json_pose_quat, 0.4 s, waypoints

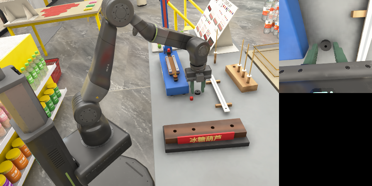R 506 -280 21, 0 0 -100, 72 -70 0, 37. Base. Camera -206 -726 664, 50 63 -60, 70 -70 -15
{"arm": {"position": [0.506, -0.280, 0.021], "rotation": [0.001, -0.921, -0.390, 0.000], "gripper": 0.037}, "base": [0.000, 0.000, 0.000]}

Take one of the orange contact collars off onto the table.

{"arm": {"position": [0.500, -0.258, 0.099], "rotation": [0.001, -0.920, -0.391, -0.001]}}
